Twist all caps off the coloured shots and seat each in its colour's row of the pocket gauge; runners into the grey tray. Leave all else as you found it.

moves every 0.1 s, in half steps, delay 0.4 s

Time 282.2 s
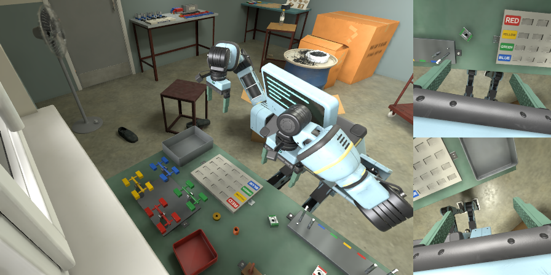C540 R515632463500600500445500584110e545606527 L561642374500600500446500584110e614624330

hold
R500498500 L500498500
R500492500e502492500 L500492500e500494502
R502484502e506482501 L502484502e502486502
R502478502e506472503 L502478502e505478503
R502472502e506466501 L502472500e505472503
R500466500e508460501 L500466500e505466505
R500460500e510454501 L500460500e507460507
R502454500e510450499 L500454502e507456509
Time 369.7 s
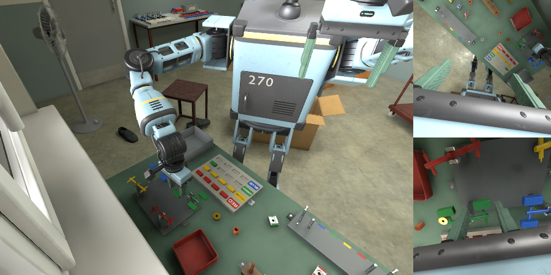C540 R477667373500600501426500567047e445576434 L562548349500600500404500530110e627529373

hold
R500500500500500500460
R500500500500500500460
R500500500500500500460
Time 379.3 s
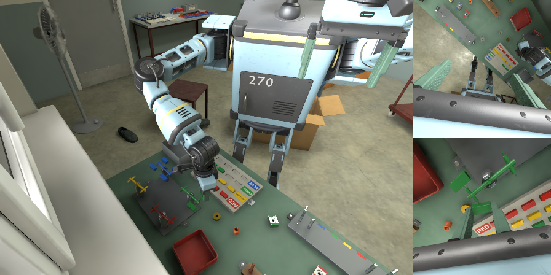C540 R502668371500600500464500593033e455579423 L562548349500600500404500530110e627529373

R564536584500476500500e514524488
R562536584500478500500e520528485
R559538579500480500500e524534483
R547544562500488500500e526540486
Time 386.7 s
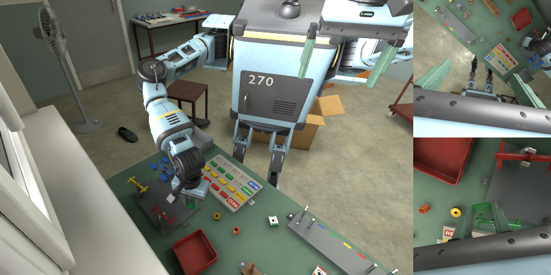C540 R491669360500600500406500533033e458580420 L562548349500600500404500530110e627529373

R499478496500508500500
R515466508500514500500
R536466529500518500500
R557480547500522500500
R573498561500524500500e500488498
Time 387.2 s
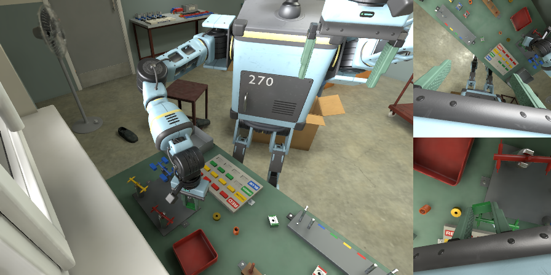C540 R490668359500600501406500535033e458580420 L562548349500600500404500530110e627529373

R579508564500524500500e507494491
R579514562500524500500e513502488
R575522562502524500500e518514485
R575528562502524500500e522520483
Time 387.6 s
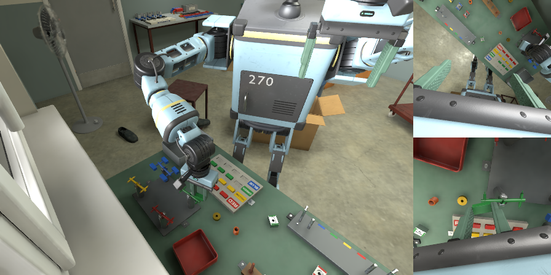C540 R500663367500600500412500548033e456576422 L562548349500600500404500530110e627529373

R575534562500522500500e528528480
R575534560500520498500e532530480
R571534559500516498500
R562538552500510500500
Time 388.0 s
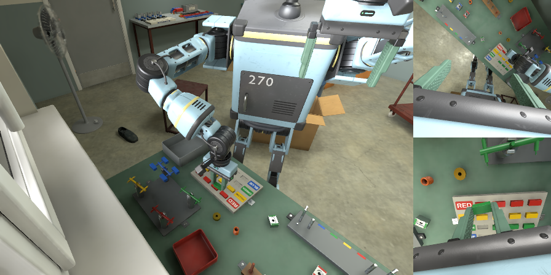C540 R516666381500600501422499563033e458576419 L562548349500600500404500530110e627529373

R543544536
R525546519
R509536507
R500522502
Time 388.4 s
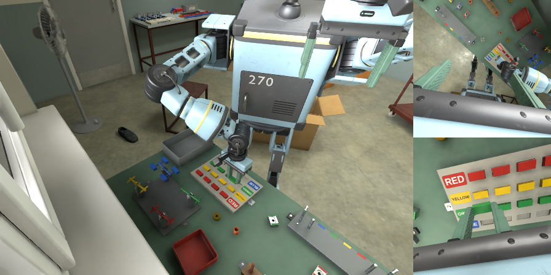C540 R532674394500600500431500572033e465582415 L562548349500600500404500530110e627529373

hold
hold
hold
R500502500
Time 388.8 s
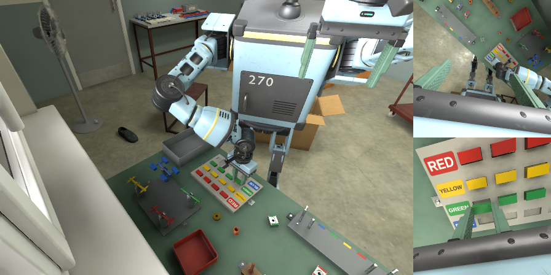C540 R537682398500600500432500573033e470590413 L562548349500600500404500530110e627529373

R500506500
R498508500
R498508498
R500508498
R500508500
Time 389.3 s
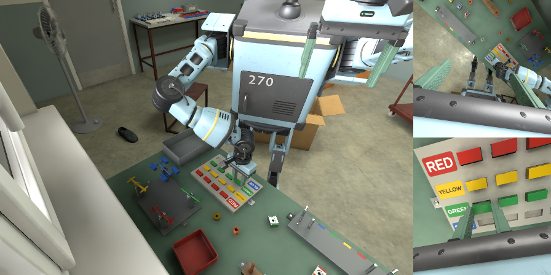C540 R537683398500600500432500573033e470591413 L562548349500600500404500530110e627529373

hold
R500502500
hold
hold
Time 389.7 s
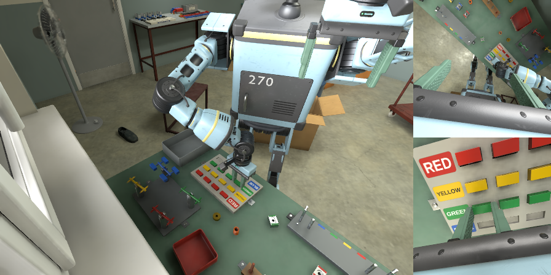C540 R536685397500600500432500573033e471592413 L562548349500600500404500530110e627529373

R500502500500502500510
R500502500500502500505
R500502500500500500500
hold
R498490500e498486498
R492474501e490476499
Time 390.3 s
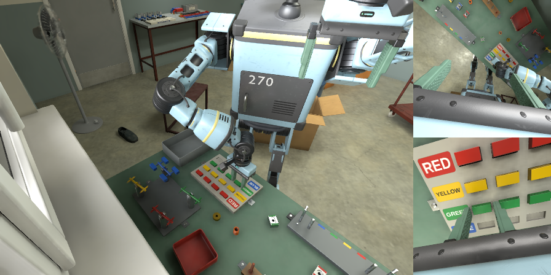C540 R536685398500600500432500573043e471592413 L562548349500600500404500530110e627529373

R469462506e467468513
R436462517e438462533
R408462521500500500509e422456551
R398468524e418458564
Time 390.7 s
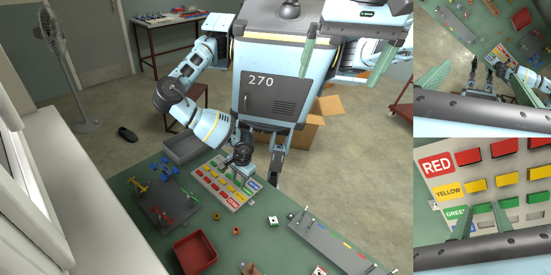C540 R536684398500600500432500573038e471592413 L562548349500600500404500530110e627529373

R396472524e421462571
R396474524e426464579
R396474524
R396472524e435484602
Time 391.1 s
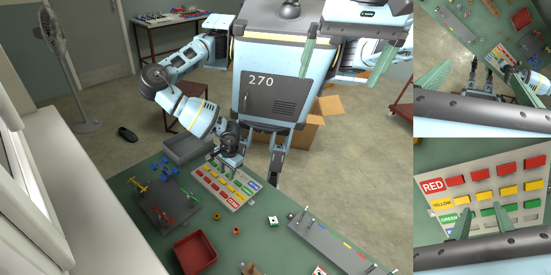C540 R521676401500600500432500573047e459584420 L562548349500600500404500530110e627529373

R397474526502502500500
R395474527
R396474524e464494608
R396480524
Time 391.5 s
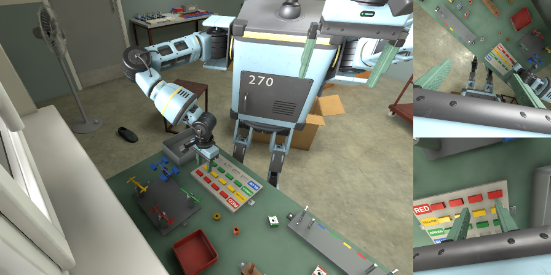C540 R499670406500600500432500573047e443576437 L562548349500600500404500530110e627529373

R402488524
R416496520
R439504512
R469512506
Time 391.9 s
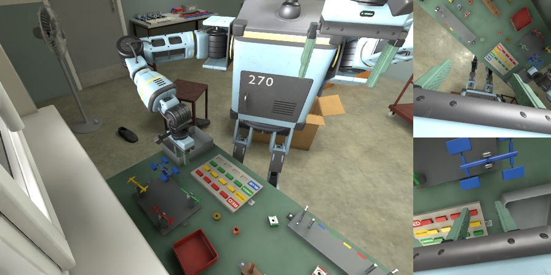C540 R476664411501600500432500574047e432574461 L562548349500600500404500530110e627529373

R488514504
hold
hold
hold
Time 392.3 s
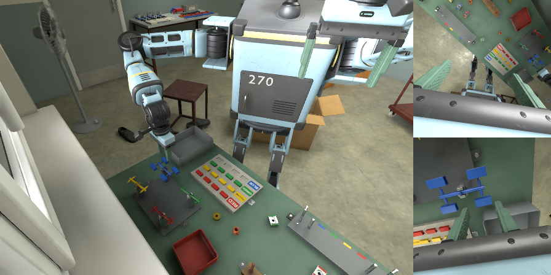C540 R460664415501600500432500574047e430574476 L562548349500600500404500530110e627529373

R502512500
R502522500
R502522498
R502516498
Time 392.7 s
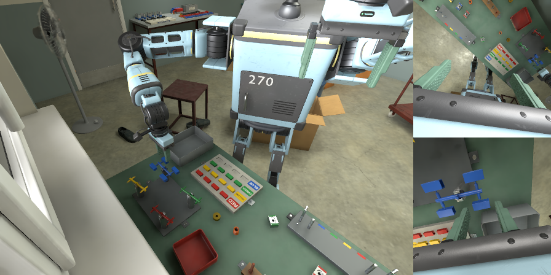C540 R459665415501600501432500574047e430574477 L562548349500600500404500530110e627529373

hold
hold
hold
R500500500500500500460
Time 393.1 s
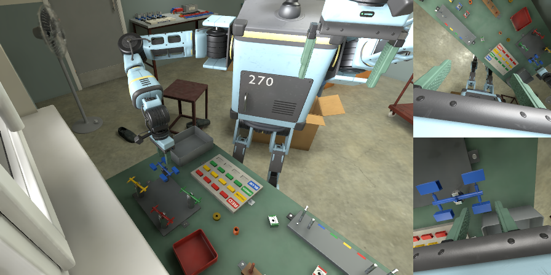C540 R460669415501600501432500574047e430575475 L562548349500600500404500530110e627529373

R500500500500500500460
R500500500500500500460
R500500500500500500466
hold
hold
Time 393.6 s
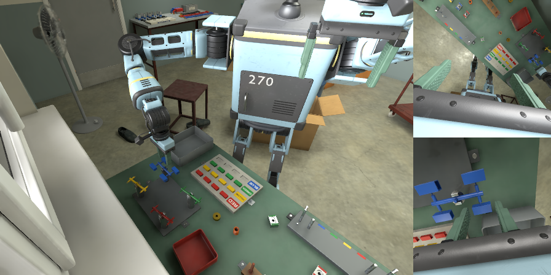C540 R460670415501600501432500574045e430575474 L562548349500600500404500530110e627529373

R500500500500488500500
R500500500500466500500
R502500500500450500500
R506500499500442498500
R502500500500456500500
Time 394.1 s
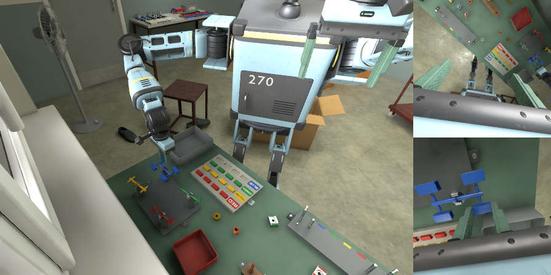C540 R460670415501600501432500574033e430575474 L562548349500600500404500530110e627529373

R498500500500480500500
R498500500500494500500
R500500500
hold
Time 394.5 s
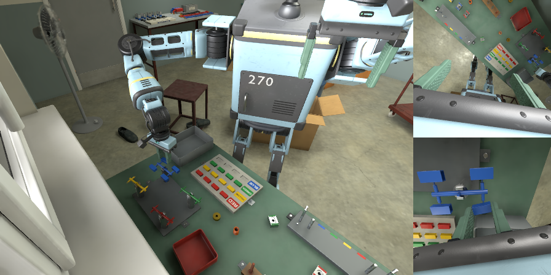C540 R460670415500600500412500548033e430576474 L562548349500600500404500530110e627529373

R502494502500502500500
R507484505500506500500
R522474511500510500500
R545468516500514500500
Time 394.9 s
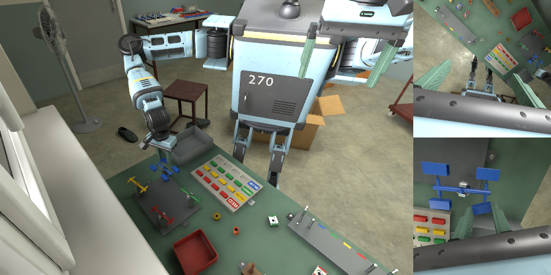C540 R460670415500600500408500540033e430576474 L562548349500600500404500530110e627529373

R569480521500518500500
R590504524502522500500
R605520526502524500500
R609526527500524500500
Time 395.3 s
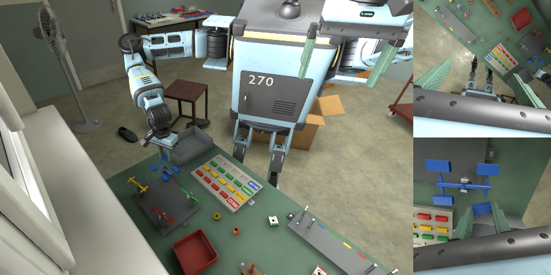C540 R462666416500600500410500544033e430575476 L562548349500600500404500530110e627529373

R607528530498524500500
R607528530500522500500e527542418
R607526530500520498500e538550412
R607526530500518500500e547562415
